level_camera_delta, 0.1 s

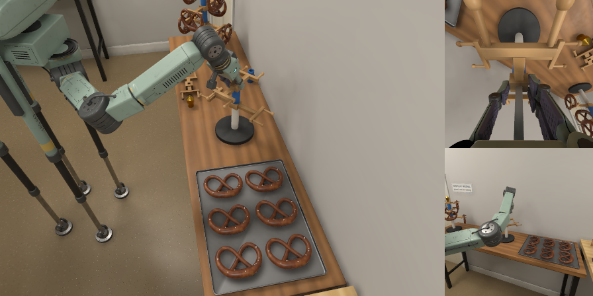R 43 631 866, 33 84 43, -79 0 61, 34. Base. Camera 871, 0 74 67, 100 0 0

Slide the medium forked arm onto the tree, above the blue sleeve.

R501500500500500500522 B500500500
